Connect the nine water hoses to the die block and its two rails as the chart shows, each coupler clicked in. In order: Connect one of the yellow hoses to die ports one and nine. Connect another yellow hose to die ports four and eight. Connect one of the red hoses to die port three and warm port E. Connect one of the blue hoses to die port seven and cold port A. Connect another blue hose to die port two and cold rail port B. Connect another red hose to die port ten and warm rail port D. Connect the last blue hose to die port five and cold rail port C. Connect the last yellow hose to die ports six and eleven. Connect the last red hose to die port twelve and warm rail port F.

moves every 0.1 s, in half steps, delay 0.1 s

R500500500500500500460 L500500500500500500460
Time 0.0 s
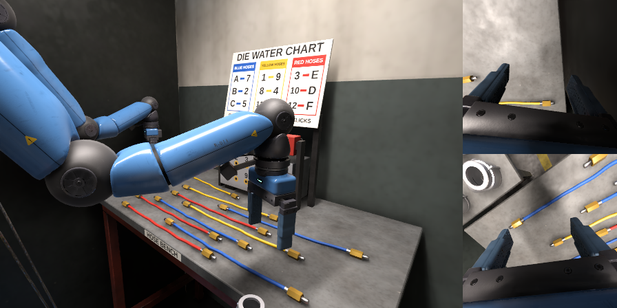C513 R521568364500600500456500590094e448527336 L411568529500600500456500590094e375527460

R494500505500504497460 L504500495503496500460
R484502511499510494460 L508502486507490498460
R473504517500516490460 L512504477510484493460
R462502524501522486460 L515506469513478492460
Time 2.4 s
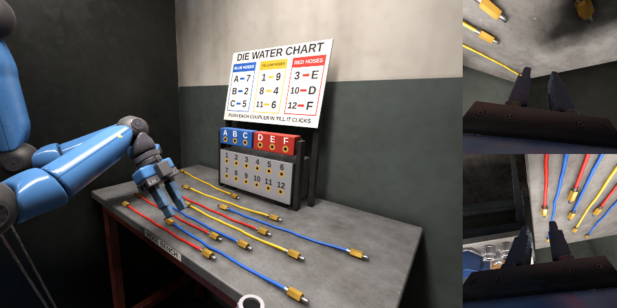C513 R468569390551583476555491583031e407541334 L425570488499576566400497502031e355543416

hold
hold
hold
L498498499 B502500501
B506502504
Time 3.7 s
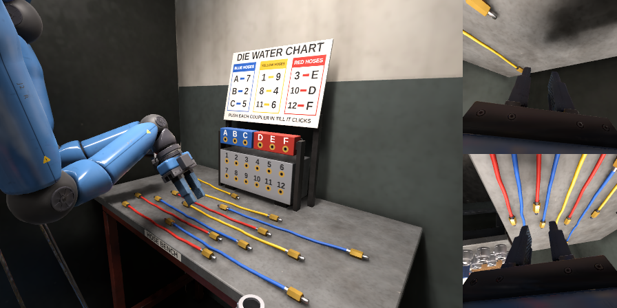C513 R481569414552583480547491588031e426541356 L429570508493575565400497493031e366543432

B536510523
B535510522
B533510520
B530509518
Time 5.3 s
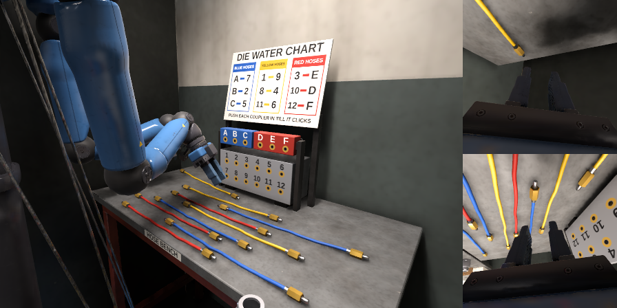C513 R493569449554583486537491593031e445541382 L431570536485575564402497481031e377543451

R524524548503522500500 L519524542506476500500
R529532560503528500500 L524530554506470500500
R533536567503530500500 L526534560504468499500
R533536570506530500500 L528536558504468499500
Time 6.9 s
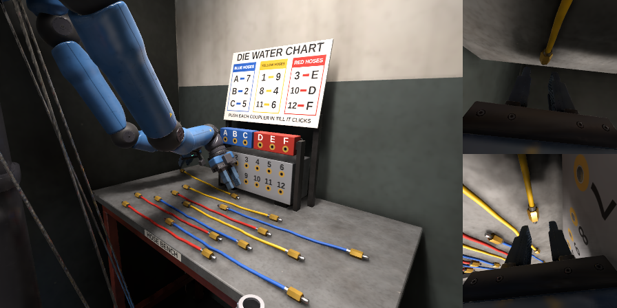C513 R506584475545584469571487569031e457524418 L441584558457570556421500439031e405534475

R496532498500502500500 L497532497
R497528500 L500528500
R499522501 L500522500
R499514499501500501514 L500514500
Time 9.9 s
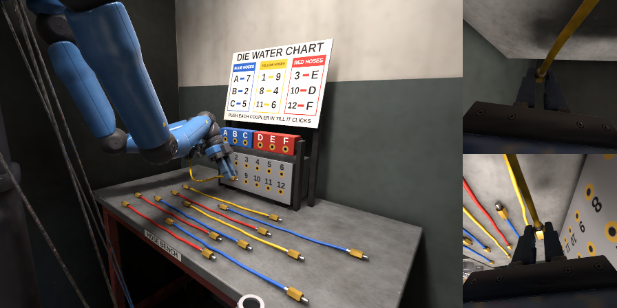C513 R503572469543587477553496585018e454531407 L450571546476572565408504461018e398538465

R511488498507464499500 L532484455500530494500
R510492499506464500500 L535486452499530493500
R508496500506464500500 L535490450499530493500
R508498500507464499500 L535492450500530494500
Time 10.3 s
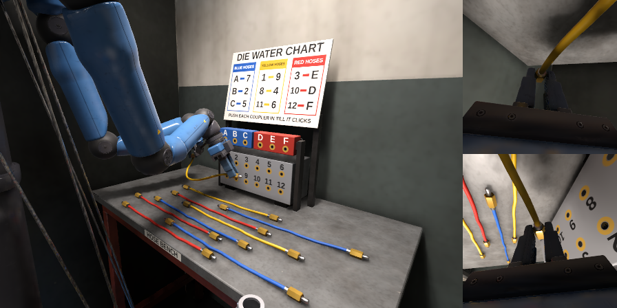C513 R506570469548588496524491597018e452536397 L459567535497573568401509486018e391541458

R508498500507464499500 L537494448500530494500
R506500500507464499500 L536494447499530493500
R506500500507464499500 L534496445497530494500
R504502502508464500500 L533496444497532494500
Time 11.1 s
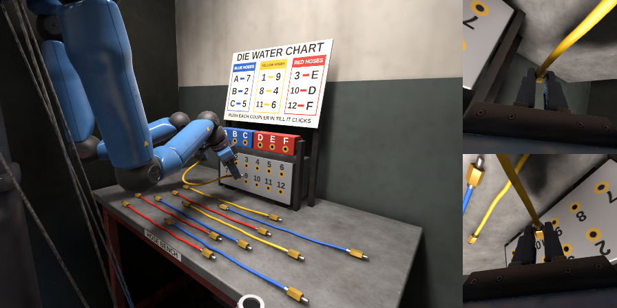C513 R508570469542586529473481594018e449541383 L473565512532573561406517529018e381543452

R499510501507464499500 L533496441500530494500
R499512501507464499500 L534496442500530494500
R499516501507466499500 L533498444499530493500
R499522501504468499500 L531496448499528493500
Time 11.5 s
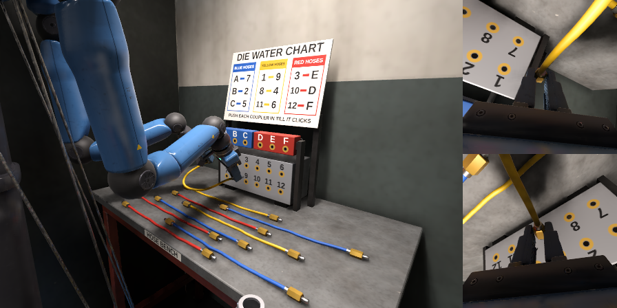C513 R507573470532584544447477582018e448542377 L481564499549571551416521550018e377543450

R501526504504470499500 L529496458500524494500
R504526507503476500500 L527496473499518496500
R509520510501486501500 L523498490500512497500
R512512513500494500500 L520498504499506499500
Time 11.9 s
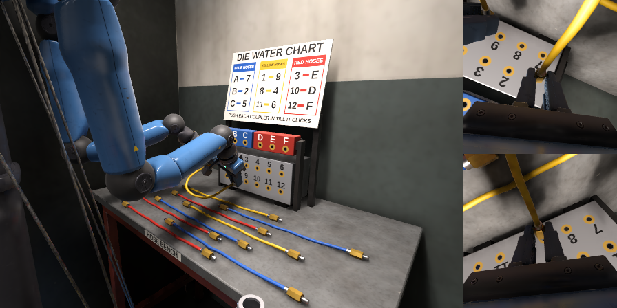C513 R508578471521582553431475567018e449542375 L488563490560569541427525564018e376543450

R508504509 L512500508
R503500503 L503500503500500500500
hold
hold
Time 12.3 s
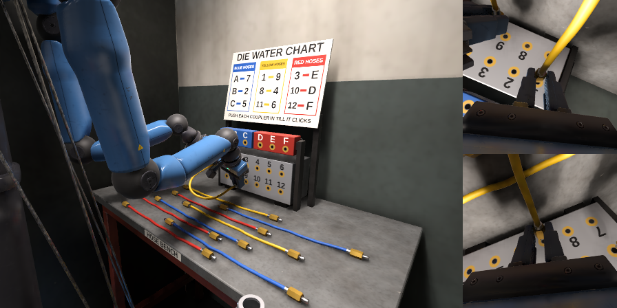C513 R510580473520582554429474565018e450541377 L490564490561569539429526566018e379543450

hold
hold
R507500507 L506500510
R512500516 L513498518500498500500
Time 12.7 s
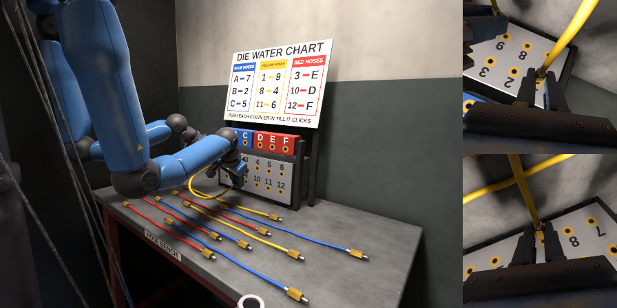C513 R509580472520582554429475565018e450541377 L490563490561568539429525566018e378543450

R513500518500498500500 L514498519
R513500515 L515500516
R511498512 L512500513
R508500509 L511498512
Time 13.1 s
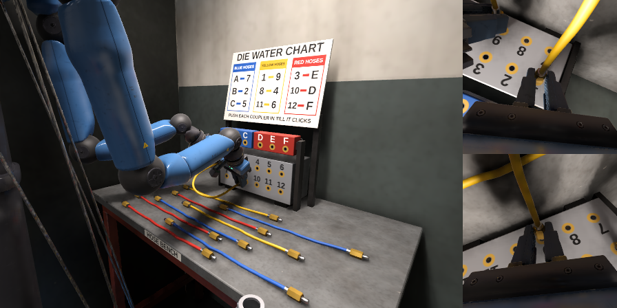C513 R512580476519582554428475565018e453541381 L493563494561568540429526566018e382543452

L509500510
R507500507 L508500509
hold
hold
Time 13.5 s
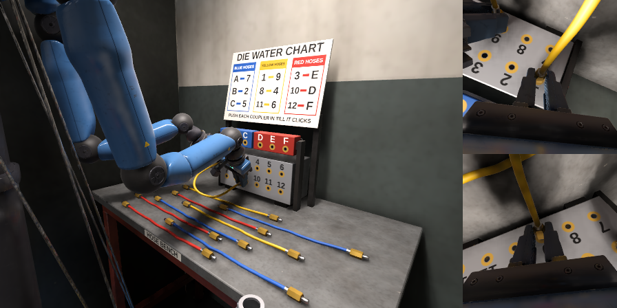C513 R513580477519582553428475565018e454540382 L494563495561569539429525566018e384542452

R512500511
R519500518
R519500521
R521500524
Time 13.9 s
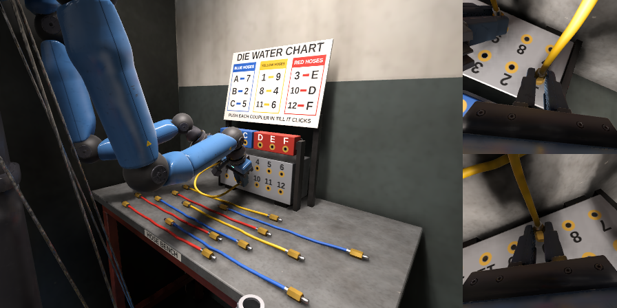C513 R514580477518583553428474565018e455540383 L494563495561569539429525566018e384542452

R520500522 L507500507
L509500510
R513500512 L513500515
R508500509 L519500521
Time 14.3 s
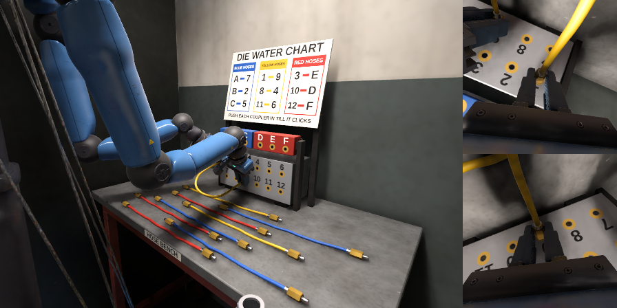C513 R514580478518583552428475565018e456539385 L494563495561569539429525566018e384542452

R505500506 L523500525
L525500528
R504500504
hold
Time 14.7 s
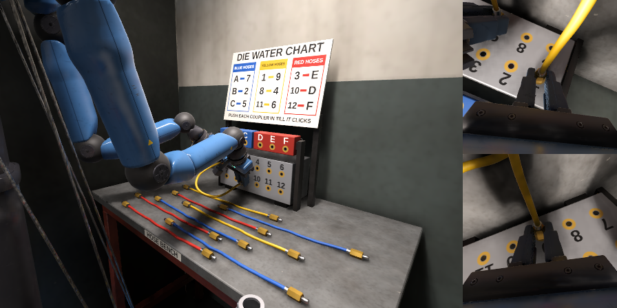C513 R514580478519582553428475565018e456539384 L495563496560570538429525566018e386542453

hold
R503500503 L509498513
R500500500 L501498504
R497500497 L496498498
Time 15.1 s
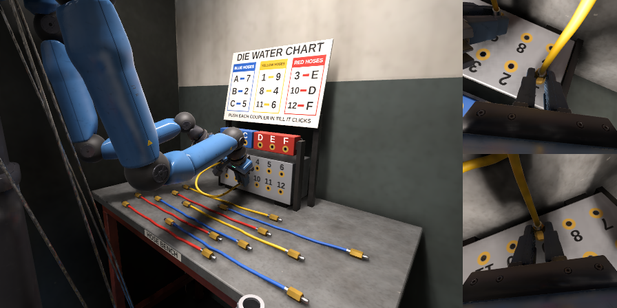C513 R514580478519582554428475565018e455540383 L495563496560570538429525566018e385542453

R496500496 L496498496
L496498496
hold
hold
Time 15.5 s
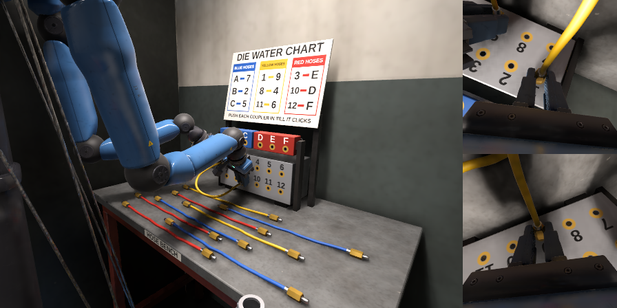C513 R514580478520582554428474565018e455540383 L495563496561568540429525566018e384542452

R496500496500500500512 L495498497500500500512
hold
hold
hold
hold
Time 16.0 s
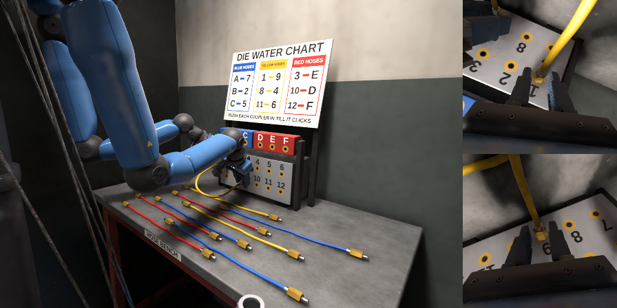C513 R514580477520582554428474565030e454540382 L495563495561568540429525566030e384542452

hold
R499490496 L496494496
R494474484 L482480486
R494466473500504500500 L468470485500498500500
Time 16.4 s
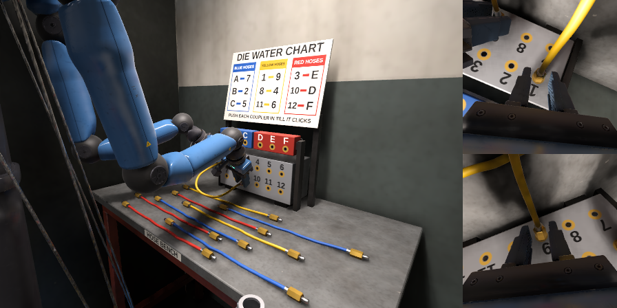C513 R513579477520582554428474565030e453540381 L494562495561569540429525566030e382543452

R500464467499510499500 L459466493500492500500
R509472465496516498500 L457474506500486503500
R518482466494524500500 L457486517497482505500
R526494463493530498500 L457500527495478507500
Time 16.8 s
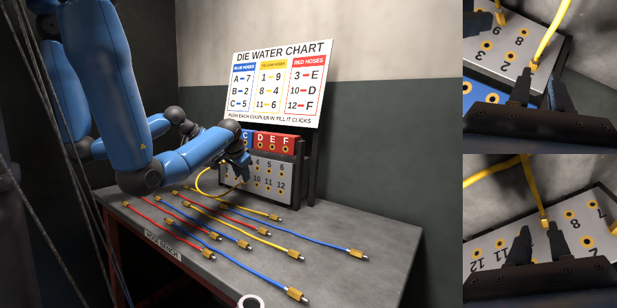C513 R514572469525583550435476572030e452541378 L485556494557569544424525560030e378543451

R530500462492532497500 L456510531495476507500
R530504462492534497500 L454514533497474508500
R529506463493534495500 L456516531497474508500
R528508462493534495500 L456520531497474508500
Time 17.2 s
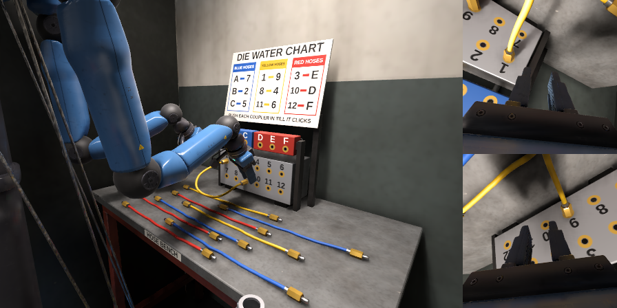C513 R521572461538584538454482587030e451541378 L475558501544574551413522544030e377543450

R528508462492534497500 L456522531495474507500
R526508463492534497500 L456524531494472508500
R526510463493536495500 L459524532495472510500
R522510462493536495500 L459524529497474508500
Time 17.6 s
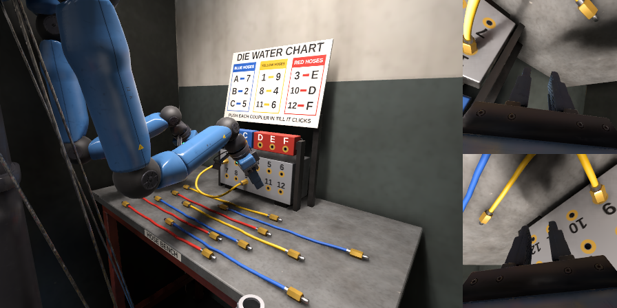C513 R526574454547585524475487596030e451541378 L466563507531578555406519527030e376543450

R521510460493534495500 L456524529497474508500
R519510459492534497500 L456524526495474510500
R519508459492534497500 L457522527495474507500
R518508460493534495500 L458524524495474507500
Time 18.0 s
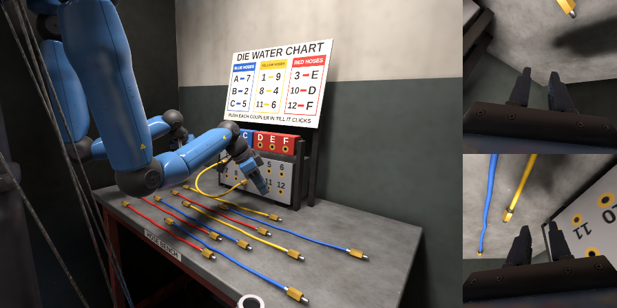C513 R531576445554584505501493600030e452541379 L457568514514581557401513507030e377543451

R516510461492534494500 L458524524495472510500
R514510461492534494500 L458522522497472508500
R511508461493534495500 L458522522497474508500
R508506464493530495500 L462522518497476508500
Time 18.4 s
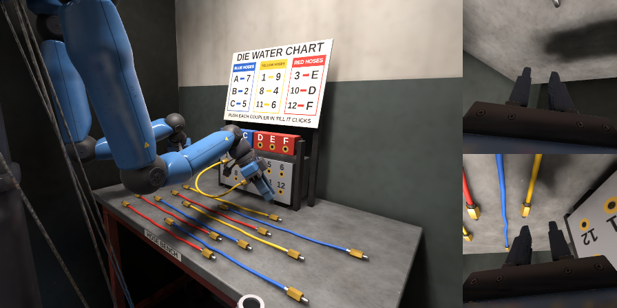C513 R535578436556582486527498596030e454540381 L447573519498583555401507486030e379543452

R507504469495526497500 L468516515498480507500
R506504476496520498500 L475512511498484504500
R504502483497514497500 L483510508497488503500
R501502489497510497500 L490504504
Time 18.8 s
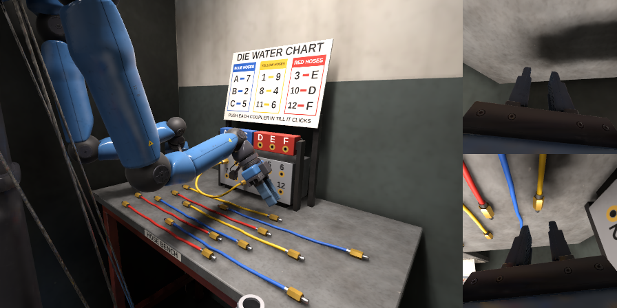C513 R537579429554580472546500589030e456540383 L440578523485584552405502470030e380543453

R499500496 L496500501
L499500499501500501500
hold
hold
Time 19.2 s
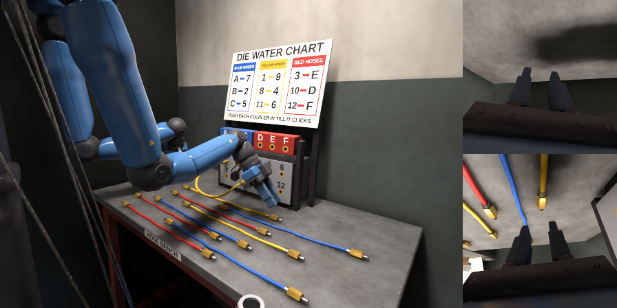C513 R537580428553579469550501587030e456540384 L439578523483584552405501468030e380543453

R500494500 L500494500
R500482500e500482500 L500482500e501482501
R500466500e500464500 L500466500e501464501
R500456500e500456500 L500456500e501456501
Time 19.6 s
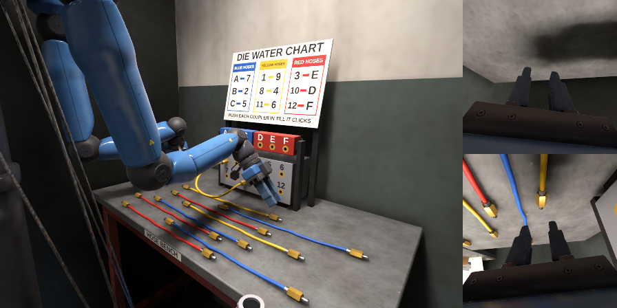C513 R537577428553579469550501587030e456536384 L439575523483584552405501468030e381539453

R499454499e500458500 L499454499e501458501
R500460500e500460500 L500460500e500460500
R500474500e500468500 L500474500e500468500
hold
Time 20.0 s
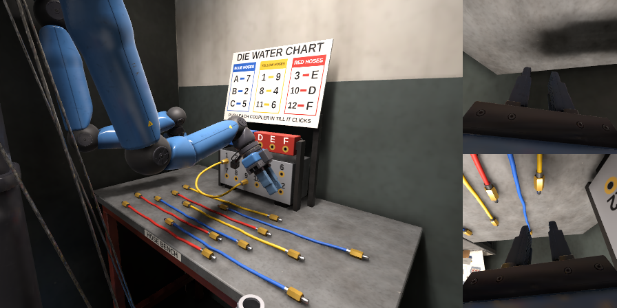C513 R537568428553579469550501587030e456529384 L439567523483584552405501468030e381532453

R500500500
hold
hold
R499506501500502500500 L509504486499492499500
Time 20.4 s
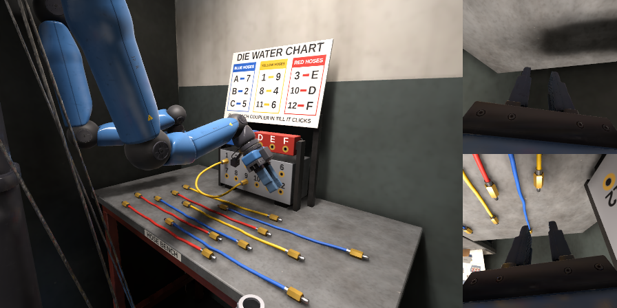C513 R537567428553579469550501587030e456527384 L439566523483584552405501468030e381530453

R500514503500504500500 L522510470499486499500
R501522504500508500500 L537516454497480500500
R500528506500510500500 L547520445496474498500
R500534506501512499500 L552524438496470498500
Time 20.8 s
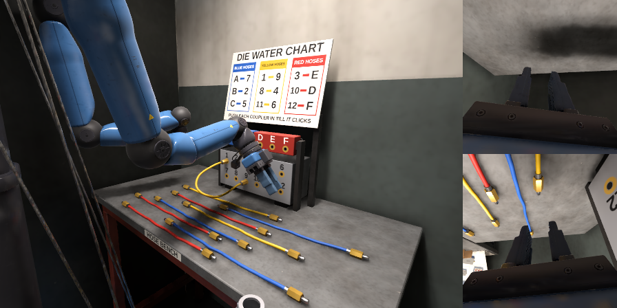C513 R537570428552578467553501585030e457527385 L443568517479585549409501459030e384530454

R501536507501512499500 L549528435496468498500
R500534508499510499500 L542532441497468497500
R497530505499510499500 L531538451499470499500
R497524505501510499500 L519540464499474501500
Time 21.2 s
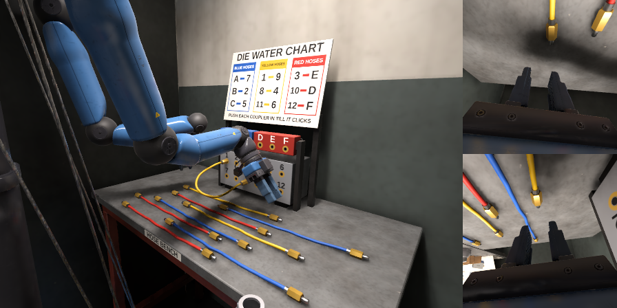C513 R537578430550578462560500580030e459525389 L454574504469586541421501438030e396528456

R498522504500508500500 L505538479500478503500
R498516504500506500500 L498530489501484501500
R500508503 L496522496500492500500
R499504501 L497510500500496500500
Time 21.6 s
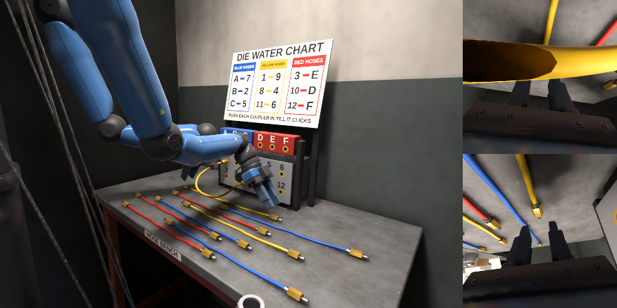C513 R536583431548578459565500576030e461524392 L456583498461585536433500426030e402526457

L497502500
hold
hold
R501514499500498500500 L503516500500498500500
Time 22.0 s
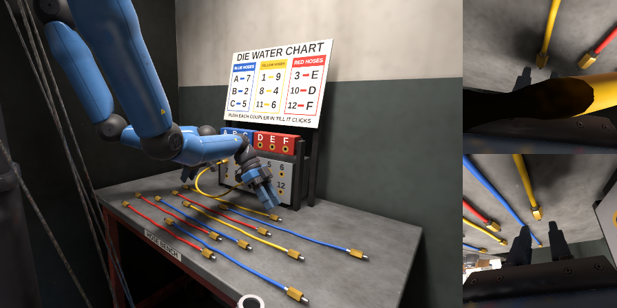C513 R536584431548578459565500576030e461524392 L456584498460585535434500424030e402526457

R499530499 L503530500500496500500
R499534499500498500500 L501532499
R500528500 L501528499
R500520500 L500522500
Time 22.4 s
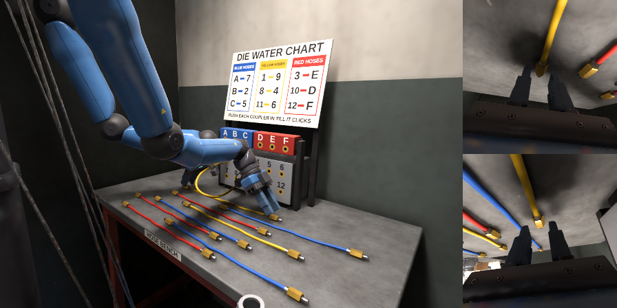C513 R536590431548578460564500577030e462523393 L456590498459585534436500423030e404525458

R500514500 L500514500
L500508500
R500502500
hold
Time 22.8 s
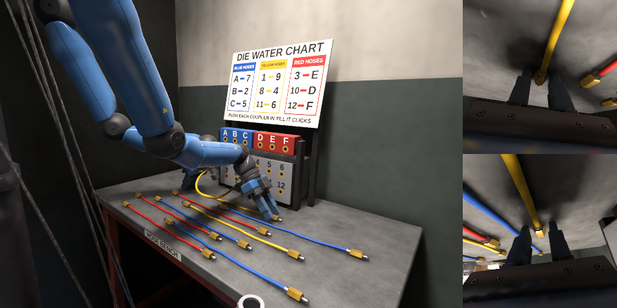C513 R536592431548578460564500577030e462523394 L456593498459585534436500423030e405525458

R500500500500500500470 L500498500500500500470
hold
hold
hold
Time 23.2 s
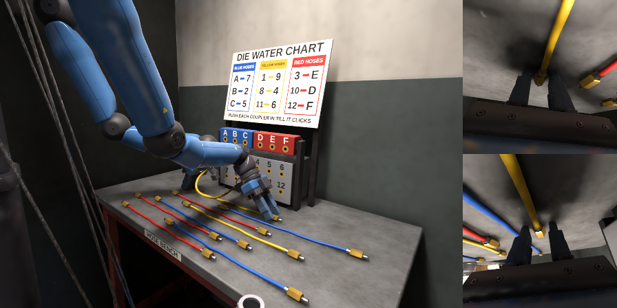C513 R536593431548578460564500577029e462523394 L456593498459585534436500423030e405525458

hold
hold
hold
hold
R500478500 L499480499
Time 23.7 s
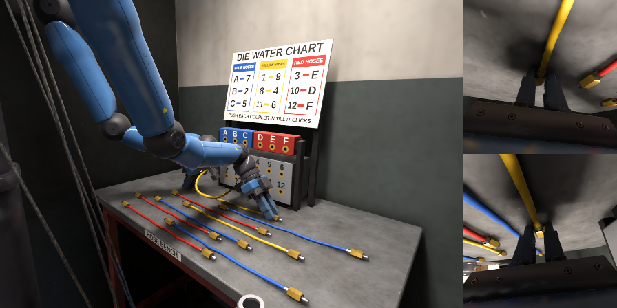C513 R536593431548578460564500577018e462523394 L456593498459585534436500423018e405525458

R497458500500498500500 L499460499
R489456502501494501500 L498454491500508500500
R480464505503486503500 L494456481503516503500
R473472508505478503500 L489464472504524504500
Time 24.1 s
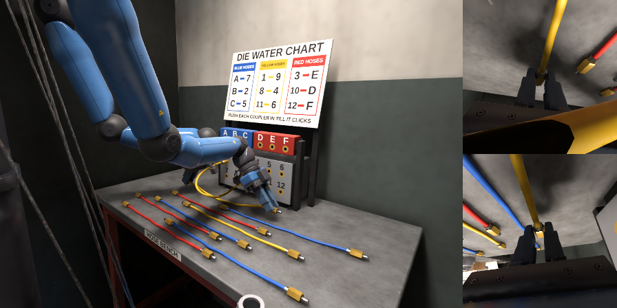C513 R535585432549579462561500579018e460524391 L456585497461585536432500426018e402526457

R468480510510472505500 L487474471504530504500
R470486511510470505500 L487476471504532504500
R475490511510470505500 L490476471504534504500
R479488513510468505500 L496472471504534504500
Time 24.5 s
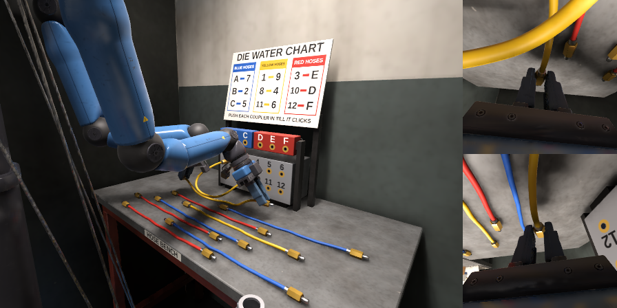C513 R528581434553582479543496590018e453528382 L453579490468582547417500444018e394528453

R484488515511468503500 L503468470503534506500
R488488516513470502500 L510466469503534506500
R492488518513470502500 L516466470504536504500
R496486520513468502500 L523464469503536503500
